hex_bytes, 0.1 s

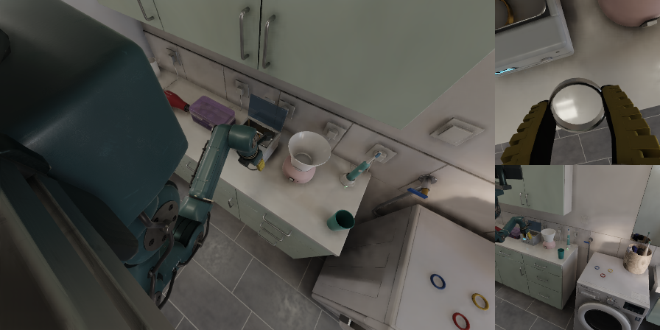R 25 630 361, 15 97 21, 81 0 -59, 53. Base. Camera 1640, 0 87 49, 100 0 0

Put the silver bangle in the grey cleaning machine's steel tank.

8AD7AF82A8037EC801A56800800800
